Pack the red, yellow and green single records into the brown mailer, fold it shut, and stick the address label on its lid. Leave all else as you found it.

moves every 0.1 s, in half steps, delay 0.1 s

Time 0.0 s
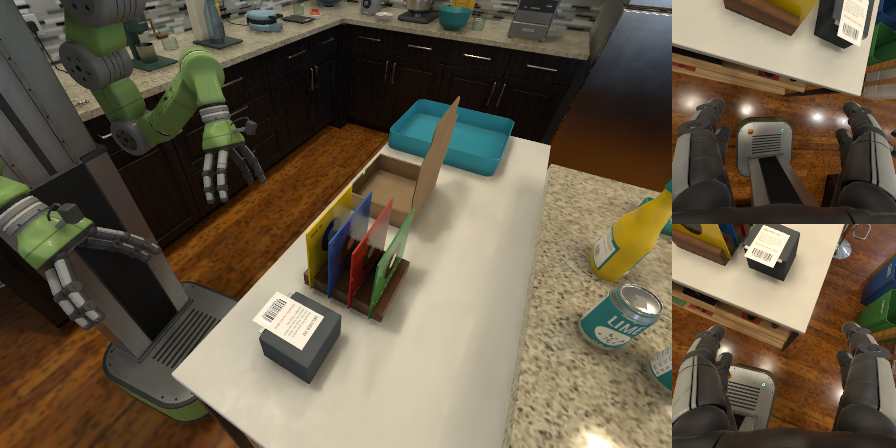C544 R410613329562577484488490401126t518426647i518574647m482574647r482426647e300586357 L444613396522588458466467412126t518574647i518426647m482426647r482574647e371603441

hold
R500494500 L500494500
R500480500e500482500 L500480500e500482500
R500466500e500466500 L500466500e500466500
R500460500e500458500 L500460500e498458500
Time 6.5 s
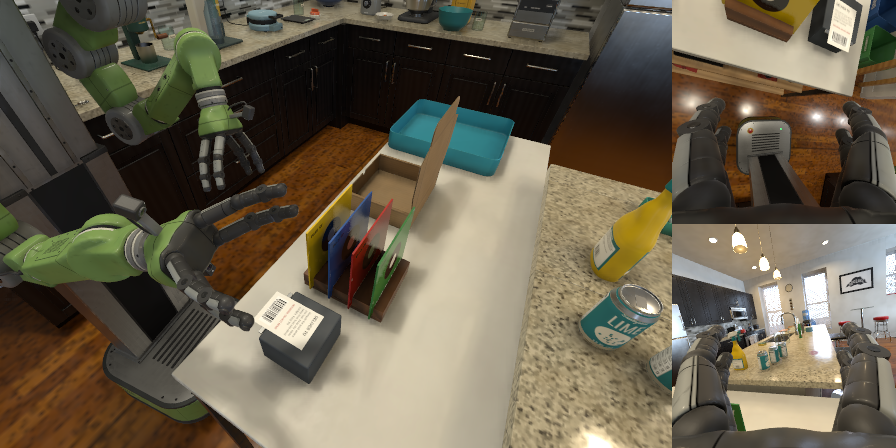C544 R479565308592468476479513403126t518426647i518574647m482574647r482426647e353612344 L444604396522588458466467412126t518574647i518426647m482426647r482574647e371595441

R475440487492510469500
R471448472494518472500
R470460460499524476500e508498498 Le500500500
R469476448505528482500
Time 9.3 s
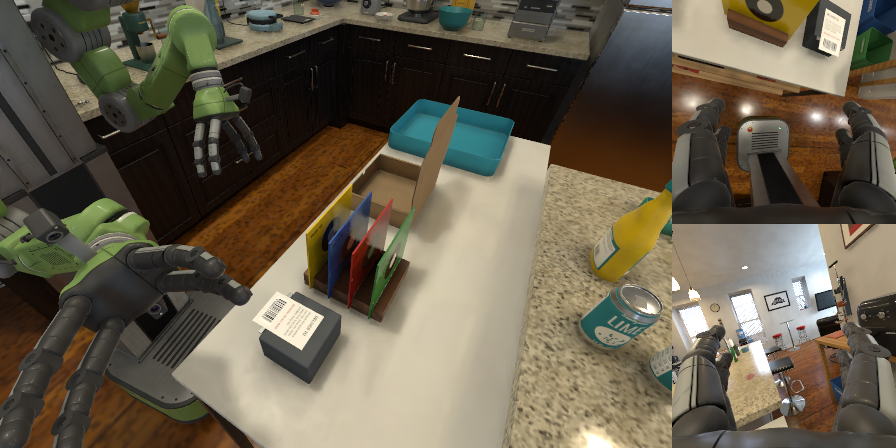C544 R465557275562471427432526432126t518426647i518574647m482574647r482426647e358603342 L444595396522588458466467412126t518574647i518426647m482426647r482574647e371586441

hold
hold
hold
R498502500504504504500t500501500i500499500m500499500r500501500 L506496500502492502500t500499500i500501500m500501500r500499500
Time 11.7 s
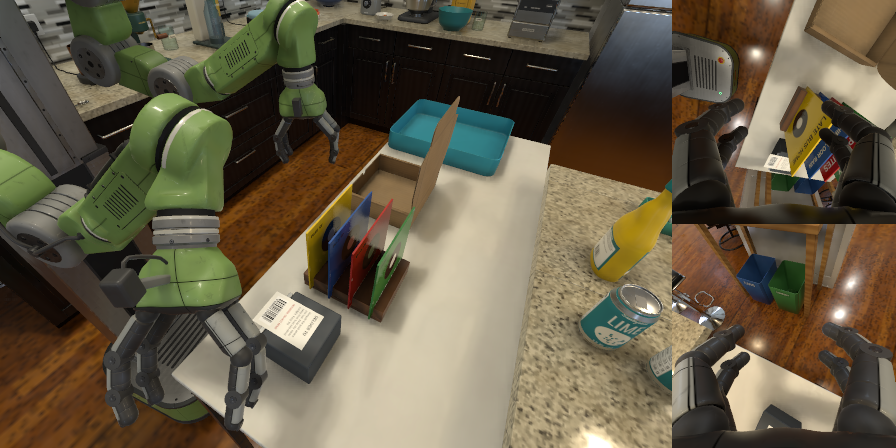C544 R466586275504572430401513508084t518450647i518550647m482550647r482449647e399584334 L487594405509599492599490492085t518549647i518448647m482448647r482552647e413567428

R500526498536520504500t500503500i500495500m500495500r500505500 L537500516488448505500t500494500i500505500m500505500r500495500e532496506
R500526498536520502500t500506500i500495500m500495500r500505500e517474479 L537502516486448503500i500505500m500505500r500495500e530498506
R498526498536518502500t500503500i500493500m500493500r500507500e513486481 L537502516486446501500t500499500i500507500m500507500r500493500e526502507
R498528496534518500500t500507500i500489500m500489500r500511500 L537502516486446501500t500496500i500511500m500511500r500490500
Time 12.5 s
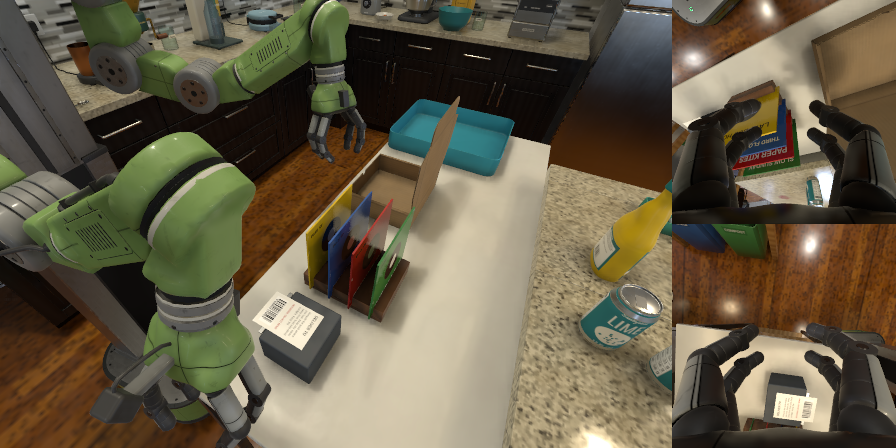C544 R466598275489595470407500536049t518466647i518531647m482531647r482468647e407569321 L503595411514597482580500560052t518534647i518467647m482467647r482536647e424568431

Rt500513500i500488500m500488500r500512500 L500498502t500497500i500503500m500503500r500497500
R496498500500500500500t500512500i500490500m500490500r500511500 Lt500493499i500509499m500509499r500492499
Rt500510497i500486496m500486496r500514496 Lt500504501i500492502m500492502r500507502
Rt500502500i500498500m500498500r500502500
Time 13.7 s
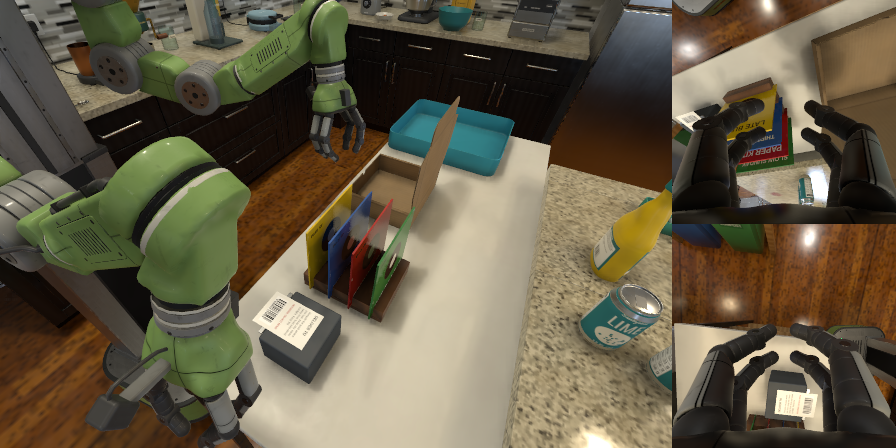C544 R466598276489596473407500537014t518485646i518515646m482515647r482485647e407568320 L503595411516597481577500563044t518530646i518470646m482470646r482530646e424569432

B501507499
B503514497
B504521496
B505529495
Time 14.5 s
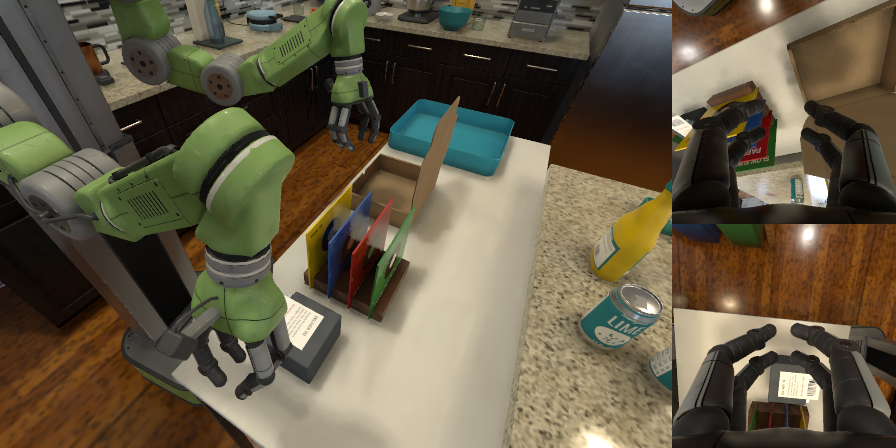C544 R474598290489596473408500539015t518485646i518515646m482515647r482485647e415568334 L514595424515597481579500561044t518530646i518470646m482470646r482530646e435569445

B511556490
B511560490
B511563490
B512565489
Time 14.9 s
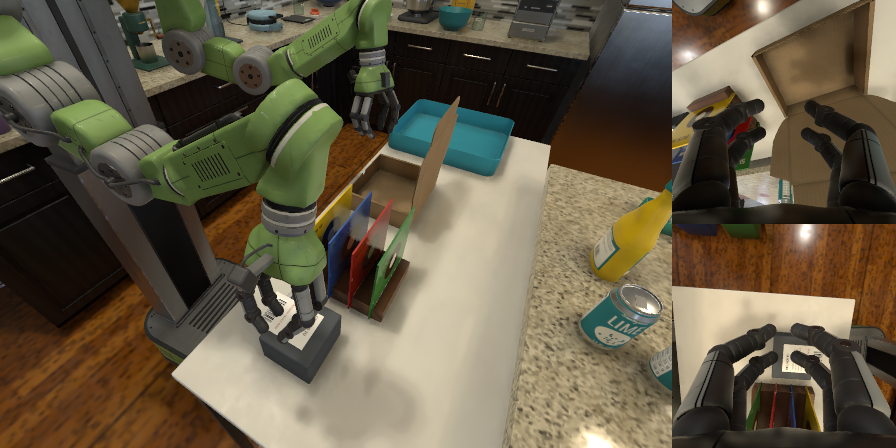C544 R484598307488596473409500542015t518485646i518515646m482515647r482485647e426568352 L528595440515597480581500559044t518530646i518470646m482470646r482530646e449569462

B512565489
B512565489
B512565489
B512564489
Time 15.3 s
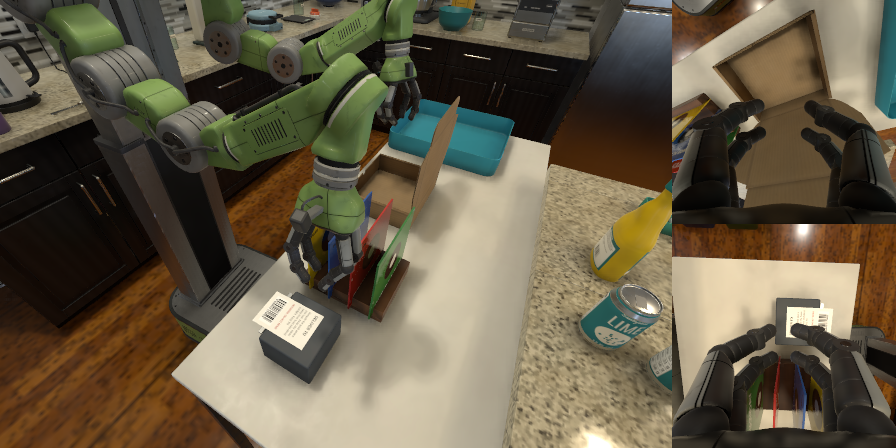C544 R496598327487596474411500545015t518485646i518515646m482515647r482485647e440568374 L545595458514597480583500556044t518530646i518470646m482470646r482530646e466569483

B512561489
B511557490
B510553491
B509548492
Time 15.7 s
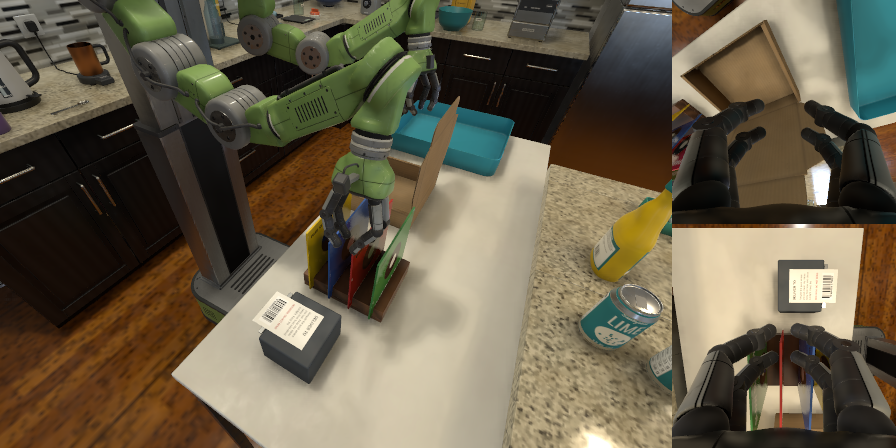C544 R508598344486596474412500547015t518485646i518515646m482515647r482485647e453568393 L561596474513597479584500554044t518530646i518470646m482470646r482530646e483569501

B508543493
B507537494
B506530495
B505523496
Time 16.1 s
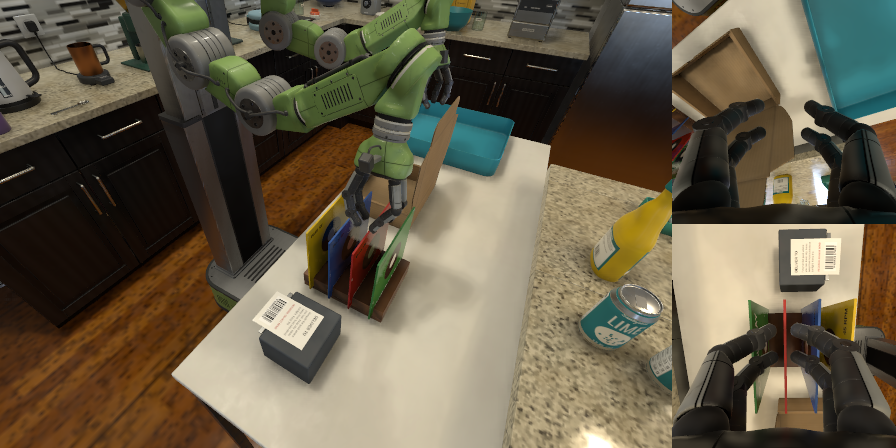C544 R517598356485596474413500549015t518485646i518515646m482515647r482485647e463568407 L572596485513597479585500552044t518530646i518470646m482470646r482530646e496569515

B503516497
B501509498
hold
hold
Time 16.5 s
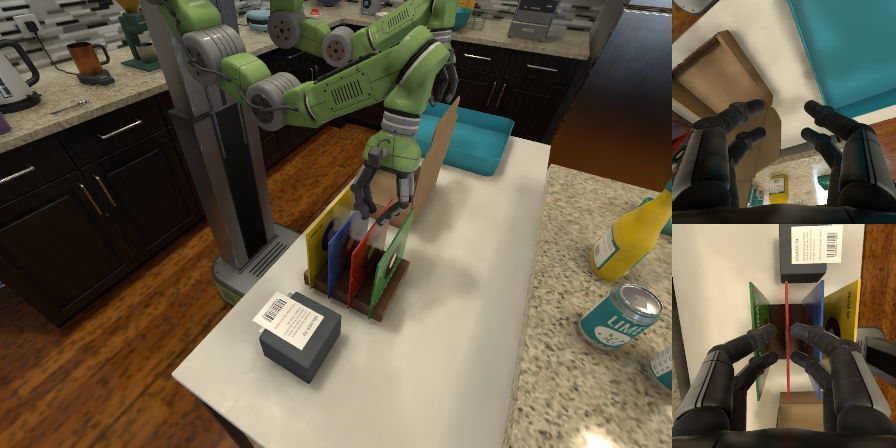C544 R520598360485596474413500550015t518485646i518515646m482515647r482485647e467568412 L576596488512597479586500551044t518530646i518470646m482470646r482530646e501569520

hold
hold
hold
hold
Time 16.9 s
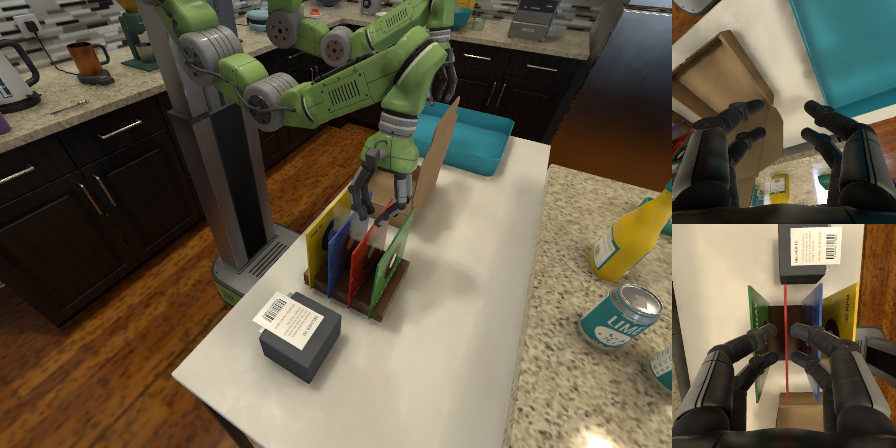C544 R519598359485596475413500550015t518485646i518515646m482515647r482485647e467568412 L576595488513597479586500551044t518530646i518470646m482470646r482530646e501569520

hold
hold
hold
R496504504
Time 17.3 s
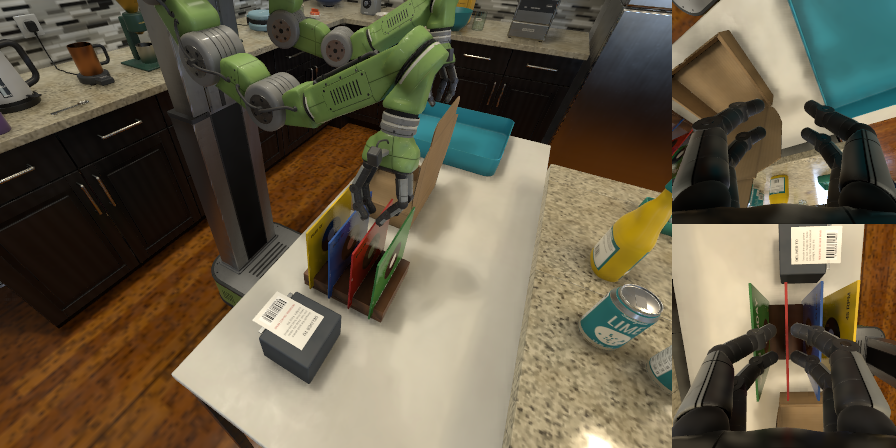C544 R519598360485596474413500550015t518485646i518515646m482515647r482485647e467568412 L576595488513597479586500551044t518530646i518470646m482470646r482530646e501569520

R498510506
R499520512
R499528514e495512510
R499536512e493514510
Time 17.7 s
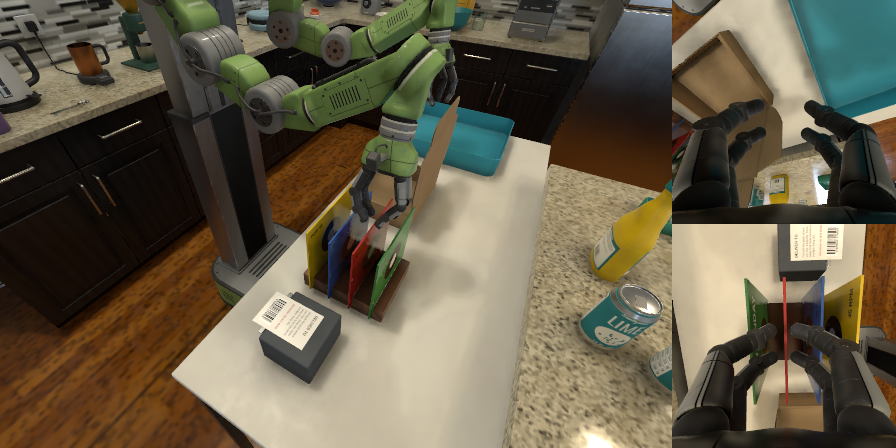C544 R520601361485596475413500550015t518485646i518515646m482515647r482485647e467570413 L576595488513597479586500551044t518530646i518470646m482470646r482530646e501569520

R498540508e492516506
R496536504
R498522500
R498510500
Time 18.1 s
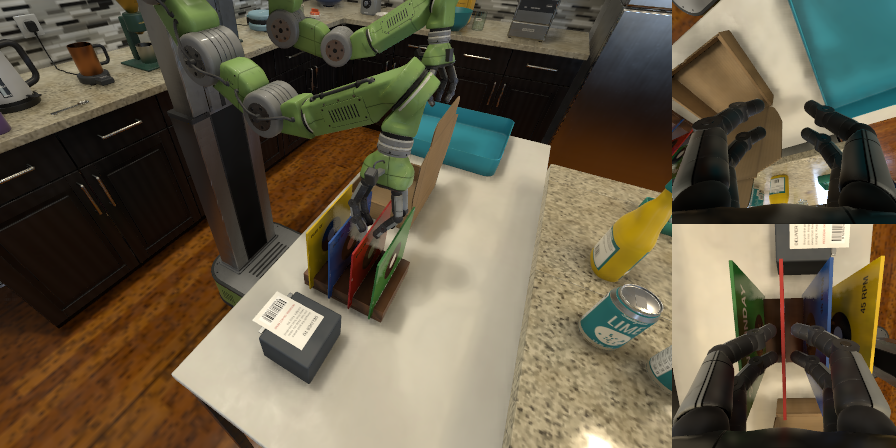C544 R520609362485596475413500550015t518485646i518515646m482515647r482485647e465573415 L576595488513597479586500551044t518530646i518470646m482470646r482530646e501569520

hold
hold
Rt500502500i500498500m500497500r500503500
Rt500505500i500496500m500495500r500505500
Ri500496500m500495500r500505500
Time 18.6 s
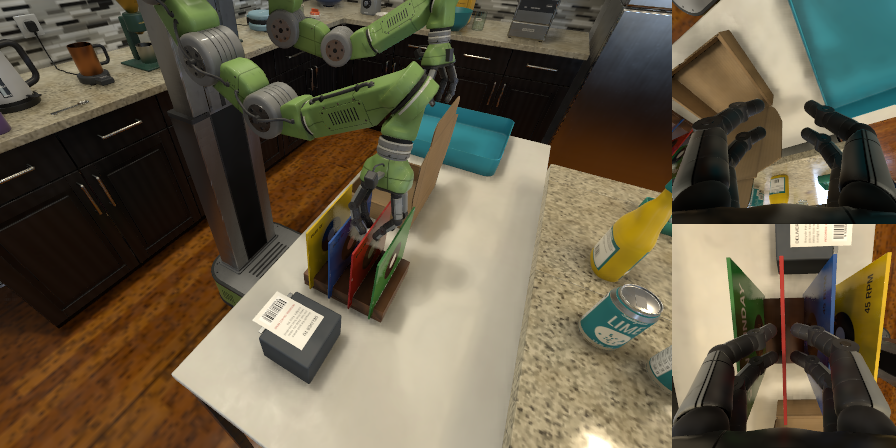C544 R520610362485596475413500550013t518486646i518515646m482514647r482486647e465574415 L576595488513597479586500551044t518530646i518470646m482470646r482530646e501569520

Rt500505500i500495500m500495500r500505500
Rt500505500i500495500m500495500r500505500
Rt500505500i500495500m500495500r500505500
Rt500501500i500495500m500499500r500505500
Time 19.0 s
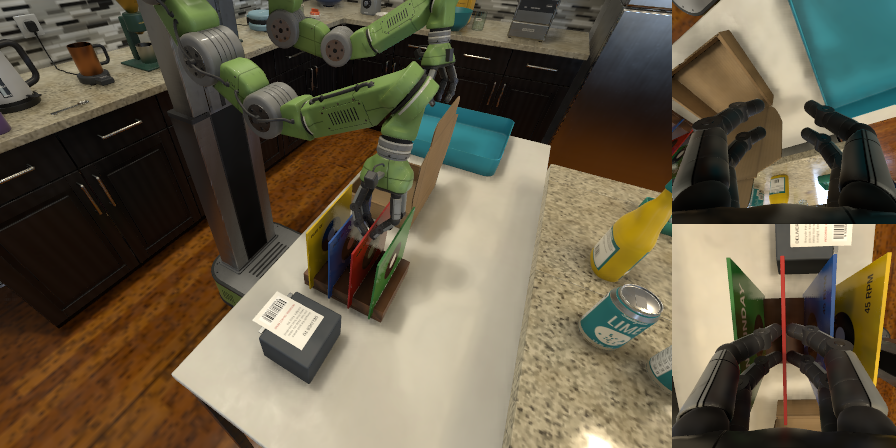C544 R520610362485596475413500550002t518492647i518510647m482509647r482491647e465574415 L576595488513597479586500551044t518530646i518470646m482470646r482530646e501569520

Rt500504498i500494497m500493497r500506497
Rt500510495i500485493m500484492r500515492
Rt500516491i500478487m500476486r500523486
Rt500516491i500477487m500475486r500524486
Rr500523487
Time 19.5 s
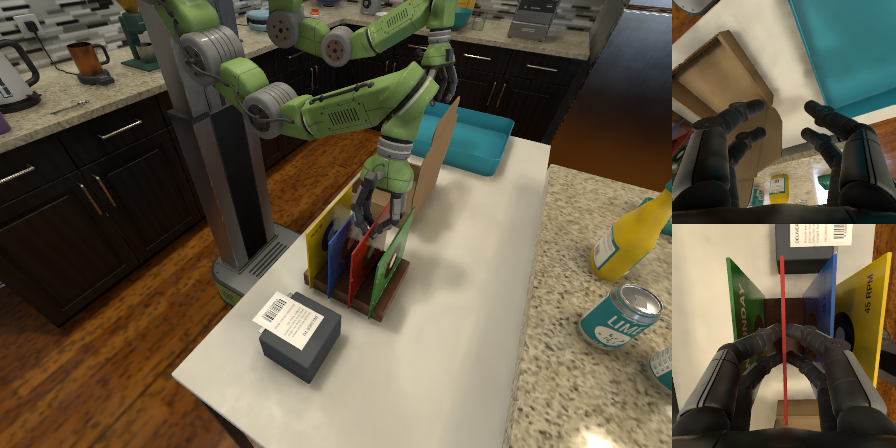C544 R520610362485596475413500550000t518493646i518507646m482507646r482493646e465574415 L576595488513597479586500551044t518530646i518470646m482470646r482530646e501569520

hold
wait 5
R496484502
R496468502
R501444510
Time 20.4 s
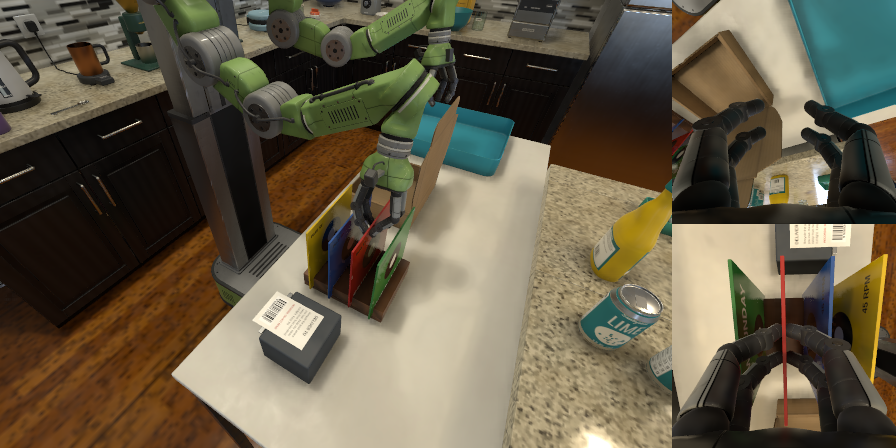C544 R519608362485596474413500550000t518493646i518508646m482507646r482493646e465574415 L576595488513597479586500551044t518530646i518470646m482470646r482530646e501569520

R507428524500500498500
R515426551498500496500
R520438575496500494500
R525454593494500492500
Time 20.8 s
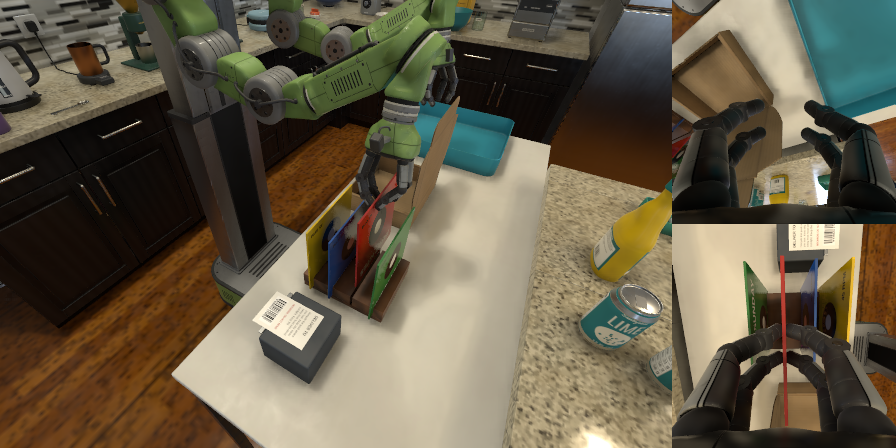C544 R522595369488596474413502550000t518493646i518508646m482507646r482493646e466566417 L576595488513597479586500551044t518530646i518470646m482470646r482530646e501569520

R526470604495500490500
R528486606495500488500
R528496606495500488500
R528502604495500488500
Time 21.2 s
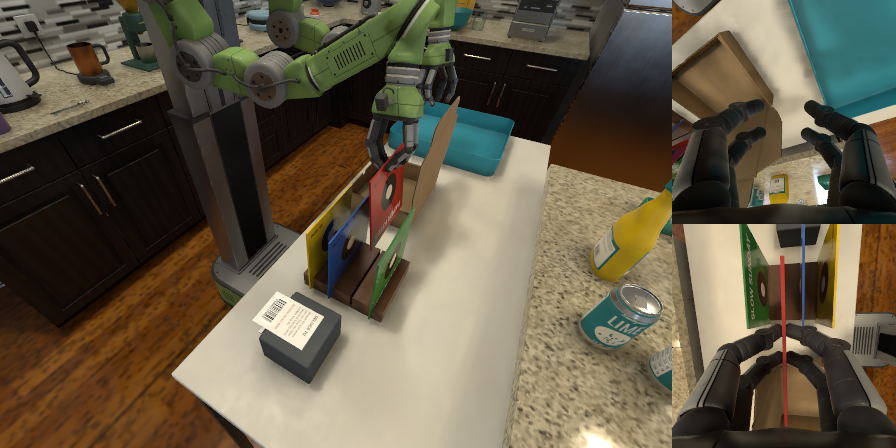C544 R529590391495595469414512549000t518493646i518508646m482507646r482493646e464563428 L576595488513597479586500551044t518530646i518470646m482470646r482530646e501569520

R530504604495500488500
R532506604495500490500
R534506602495500490500
R537508600495500488500
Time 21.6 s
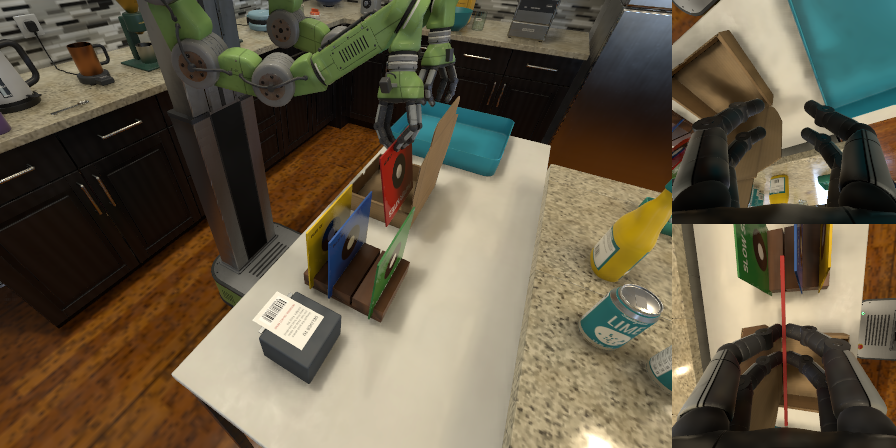C544 R536591413503593464415521549000t518493646i518508646m482507646r482493646e465567439 L576595488513597479586500551044t518530646i518470646m482470646r482530646e501569520

R539510600495500488500
R539512598495500488500
R537512592495500490500
R530512572496500492500
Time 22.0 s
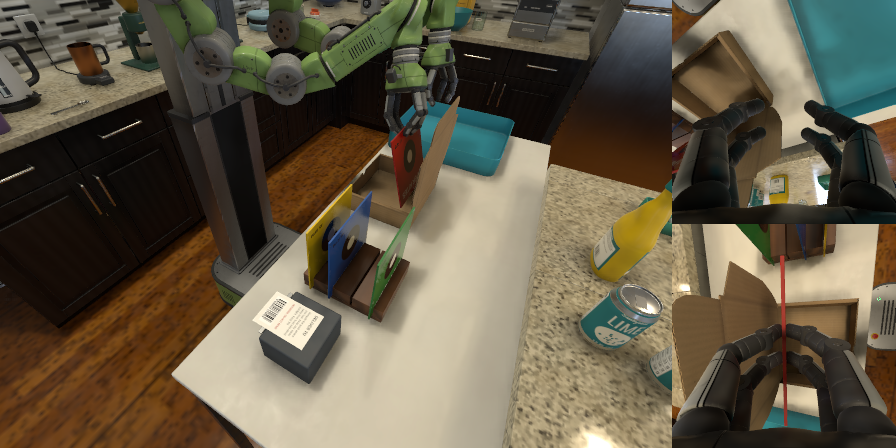C544 R545594434510591460417530547000t518493646i518508646m482507646r482493646e469570450 L576595488513597479586500551044t518530646i518470646m482470646r482530646e501569520

R519508549498500494500
R507504522
Re484466499
Re482464497
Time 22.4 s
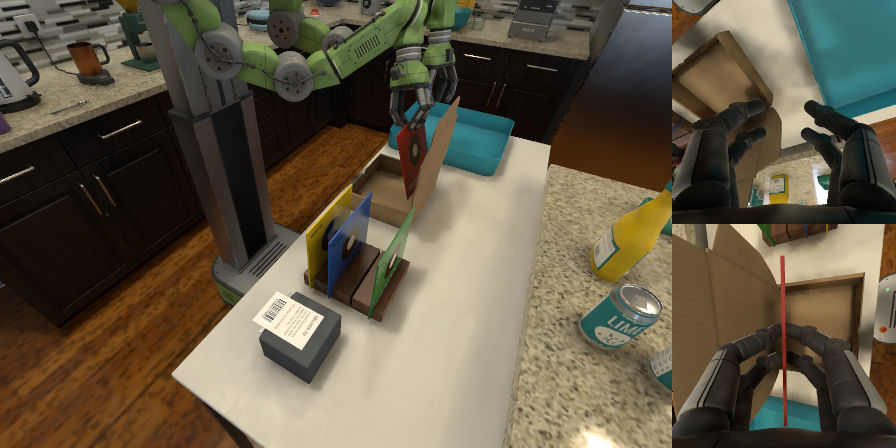C544 R549595443513590458418534547000t518493646i518508646m482507646r482493646e471570456 L576596488513597479586500551044t518530646i518470646m482470646r482530646e501569520

R496498498500498498500
hold
R496498502
R496500500
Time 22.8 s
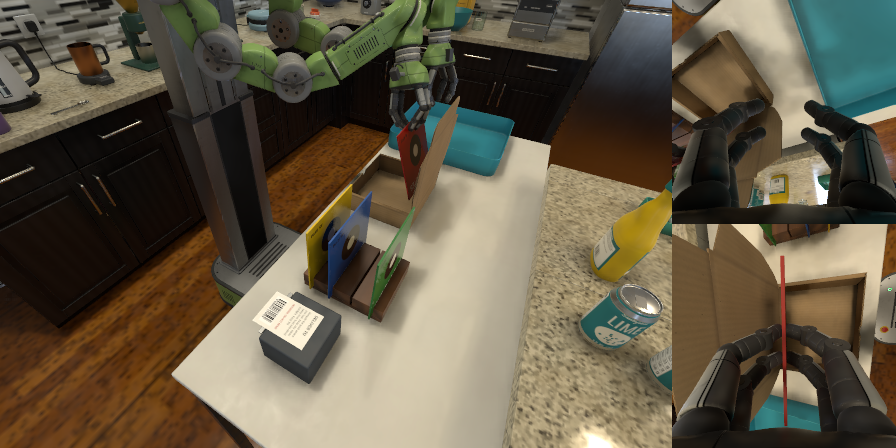C544 R549595443514590458418534546000t518493646i518507646m482507646r482493646e471571456 L576595488513597479586500551044t518530646i518470646m482470646r482530646e501569520

R498510498502500498500
R502526494504500498500
R506548492504500496500
R509562490506498496500
